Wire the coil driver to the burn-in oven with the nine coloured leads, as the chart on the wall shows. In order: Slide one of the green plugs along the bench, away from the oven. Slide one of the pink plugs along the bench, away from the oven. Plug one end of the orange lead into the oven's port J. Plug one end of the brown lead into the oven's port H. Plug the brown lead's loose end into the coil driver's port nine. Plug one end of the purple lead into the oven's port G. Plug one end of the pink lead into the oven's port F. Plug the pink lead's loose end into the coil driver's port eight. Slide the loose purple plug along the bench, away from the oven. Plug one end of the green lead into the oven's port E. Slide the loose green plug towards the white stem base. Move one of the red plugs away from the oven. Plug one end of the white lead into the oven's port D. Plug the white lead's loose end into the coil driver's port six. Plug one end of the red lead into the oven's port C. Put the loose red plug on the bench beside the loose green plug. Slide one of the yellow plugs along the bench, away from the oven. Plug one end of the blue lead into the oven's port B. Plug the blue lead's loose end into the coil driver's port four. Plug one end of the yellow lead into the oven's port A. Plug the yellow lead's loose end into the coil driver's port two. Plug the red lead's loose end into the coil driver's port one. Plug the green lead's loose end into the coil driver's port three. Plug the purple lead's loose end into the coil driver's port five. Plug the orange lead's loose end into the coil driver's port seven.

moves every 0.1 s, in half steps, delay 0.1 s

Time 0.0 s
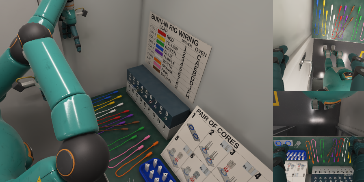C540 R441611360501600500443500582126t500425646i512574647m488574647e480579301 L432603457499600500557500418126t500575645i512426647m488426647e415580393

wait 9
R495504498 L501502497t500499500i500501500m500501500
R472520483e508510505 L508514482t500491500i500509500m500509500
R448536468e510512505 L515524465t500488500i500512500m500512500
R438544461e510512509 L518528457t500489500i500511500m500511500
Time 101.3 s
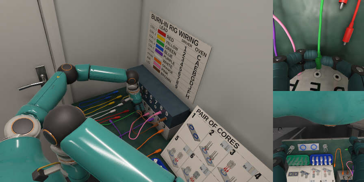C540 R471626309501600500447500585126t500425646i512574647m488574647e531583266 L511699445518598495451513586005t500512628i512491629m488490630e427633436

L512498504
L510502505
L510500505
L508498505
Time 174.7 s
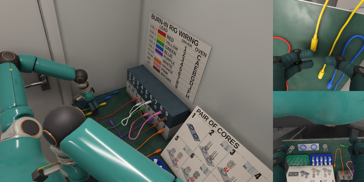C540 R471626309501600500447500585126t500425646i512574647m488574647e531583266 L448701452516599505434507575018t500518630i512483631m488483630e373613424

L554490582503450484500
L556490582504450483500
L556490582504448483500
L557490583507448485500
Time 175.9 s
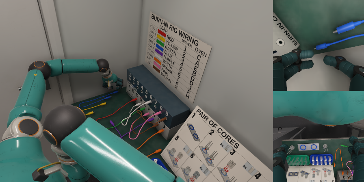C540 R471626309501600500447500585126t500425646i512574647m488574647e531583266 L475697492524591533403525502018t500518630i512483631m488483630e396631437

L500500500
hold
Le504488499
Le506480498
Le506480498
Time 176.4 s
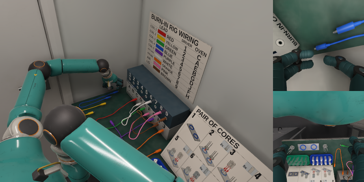C540 R471626309501600500447500585126t500425646i512574647m488574647e531583266 L475697492524591533403525502018t500518630i512483631m488483630e396630437

Le506482498
Le506482498
Le506484498
L500502500e506486498
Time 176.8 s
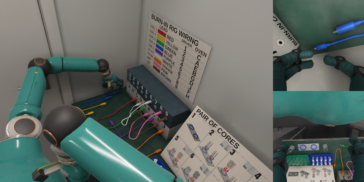C540 R471626309501600500447500585126t500425646i512574647m488574647e531583266 L475697492525591533403525502018t500518630i512483631m488483630e397626436

Le505482496
hold
Le507484497
Le509480496
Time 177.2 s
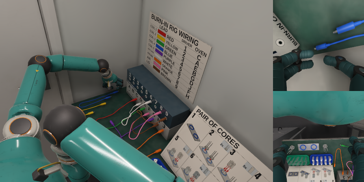C540 R471626309501600500447500585126t500425646i512574647m488574647e531583266 L475697492525591534403525502018t500518630i512483631m488483630e398623436

L502498499e509480496
Le509482496
hold
hold
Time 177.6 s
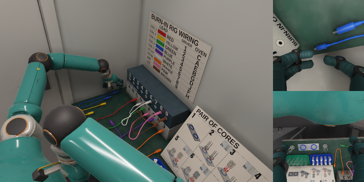C540 R471626309501600500447500585126t500425646i512574647m488574647e531583266 L475697492525591534403525502018t500518630i512483631m488483630e400619435

hold
L493518503500498500500
L487536505499494498500
L489538504
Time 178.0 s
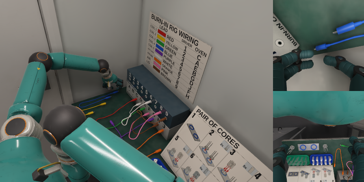C540 R471626309501600500447500585126t500425646i512574647m488574647e531583266 L474698492524591534403525502018t500518630i512483631m488483630e400619435

L494532500500498500500
L502524495
L508516486
L511508479
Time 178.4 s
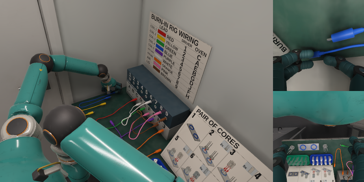C540 R471626309501600500447500585126t500425646i512574647m488574647e531583266 L473705492524591534403526499018t500518630i512483631m488483630e401621436

L516502475
L516494475
L515486477
L508470486500504500500
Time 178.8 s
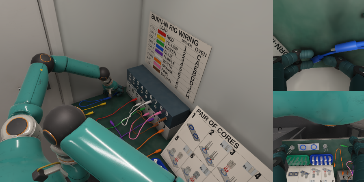C540 R471626309501600500447500585126t500425646i512574647m488574647e531583266 L476706487524591534403526499018t500518629i512483631m488483630e402620436

L501460497499514503500
L501470502495532510500
L501486504494548517500e517494500
L501494504495556521500
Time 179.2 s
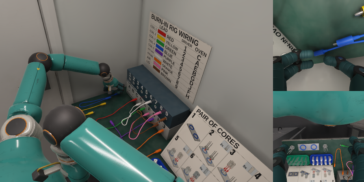C540 R471626309501600500447500585126t500425646i512574647m488574647e531583266 L477699485525592532403524507018t500518630i512483631m488483630e400619435

L503494503498558522500
L503496501500558522500
L501496502500558522500
L501496502502556523500
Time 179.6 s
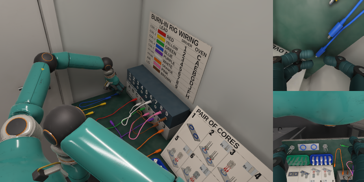C540 R471626309501600500447500585126t500425646i512574647m488574647e531583266 L477698485521596519412510546018t500518630i512483631m488483630e406619436

L503496501506556521500
L504496500510556520500e525496499
L503496501511554519500
L503494501510544515500
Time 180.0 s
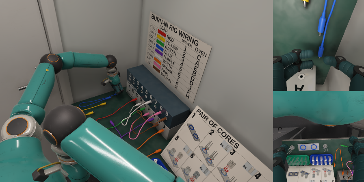C540 R471626309501600500447500585126t500425646i512574647m488574647e531583266 L478697486511598514443495582018t500518630i512483631m488483630e412620436

L501498502506532511500
L500500500504518505500
hold
hold
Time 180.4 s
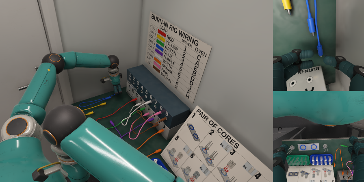C540 R471626309501600500447500585126t500425646i512574647m488574647e531583266 L478697486507598517466486593018t500518630i512483631m488483630e413619436

L499510503500488500500
L498522507498476501500
L499532509499472503500
L498534507500474500500
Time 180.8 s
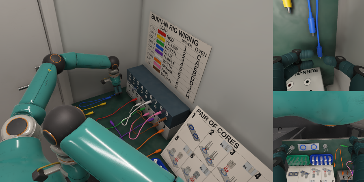C540 R471626309501600500447500585126t500425646i512574647m488574647e531583266 L478698486506598518461486591018t500518630i512483631m488483630e415620436

L499530503499484498500
L500524500497494497500
L504514494486500492500
L505506492479500489500
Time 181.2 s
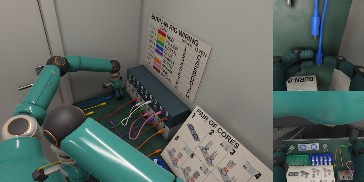C540 R471626309501600500447500585126t500425646i512574647m488574647e531583266 L477705487504599517447488584018t500518630i512483631m488483630e417623436

L502508495482500487500
L502514499488500492500
L499510503494500496500
hold
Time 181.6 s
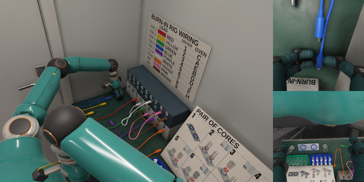C540 R471626309501600500447500585126t500425646i512574647m488574647e531583266 L478708486511599504447502585018t500518630i512483630m488483630e417627437

Li500500501
hold
Lt500495500i500504501m500504500
L500504500m500505500
L500506500i500505500
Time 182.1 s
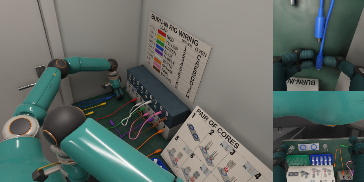C540 R471626309501600500447500585126t500425646i512574647m488574647e531583266 L478708486512599503447504585016t500517630i512484630m488484630e417627437

Lt500499500i500505500m500505500
L499506503t500502500i500504501m500499500
Li500504501m500499500
L499508503t500498499i500501500m500503499
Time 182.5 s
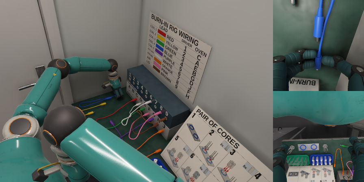C540 R471626309501600500447500585126t500425646i512574647m488574647e531583266 L478708486512599503447504585009t500514629i512489630m488487631e417627437

Lt500491495i500504497m500508496
Lt500486492i500508496m500512494
Lt500486491i500509495m500512493
Lt500487492i500510495m500512493
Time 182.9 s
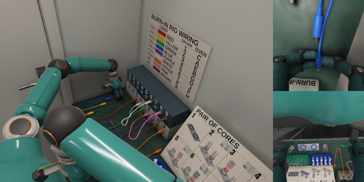C540 R471626309501600500447500585126t500425646i512574647m488574647e531583266 L478708486512599503447504585006t500513628i512491629m488488630e418627437

L498506501
L498508501i500511495
Lm500513494
hold
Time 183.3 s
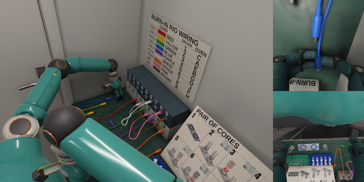C540 R471626309501600500447500585126t500425646i512574647m488574647e531583266 L478708486512599503447504585005t500512628i512491628m488489630e418627437

hold
hold
L498510501
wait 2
L498486501
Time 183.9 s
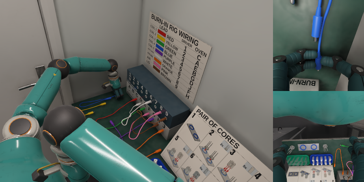C540 R471626309501600500447500585126t500425646i512574647m488574647e531583266 L479708486512599503447504585005t500512628i512491628m488489630e418627437

L500470500
L506452498497502499500t500486492i500511494m500513493
L510446492495502498500
L525460476494502496500
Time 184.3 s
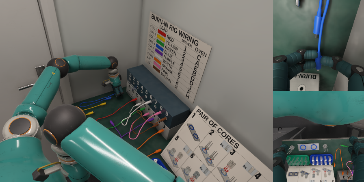C540 R471626309501600500447500585126t500425646i512574647m488574647e531583266 L479702486512599502447504585005t500512628i512491629m488489630e417625437

L541484457493504494500
L549502448493504494500e514490497
L545510449494502496500e514494497
L541512466497502497500e518502497
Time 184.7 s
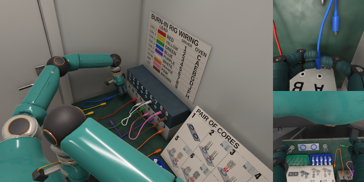C540 R471626309501600500447500585126t500425646i512574647m488574647e531583266 L487697478516599498450510586005t500512628i512491629m488489630e418623436

L535512485497502497500
L520508497
hold
hold
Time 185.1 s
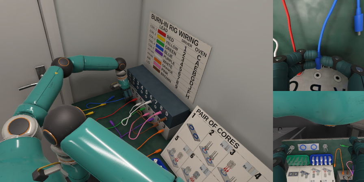C540 R471626309501600500447500585126t500425646i512574647m488574647e531583266 L494700473518598495451513586005t500512628i512491629m488489630e422624436

hold
hold
L503500501
L506498504
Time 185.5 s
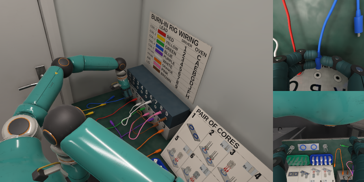C540 R471626309501600500447500585126t500425646i512574647m488574647e531583266 L494700473518598495451513586005t500512628i512491629m488489630e422624436

L508496505498498501500
L510496505
L510498505
L510498505
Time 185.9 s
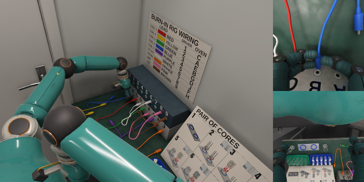C540 R471626309501600500447500585126t500425646i512574647m488574647e531583266 L495699474518598494450514585005t500512628i512491629m488489630e425625435

L510500505
L509500507
L509500507
L512500508
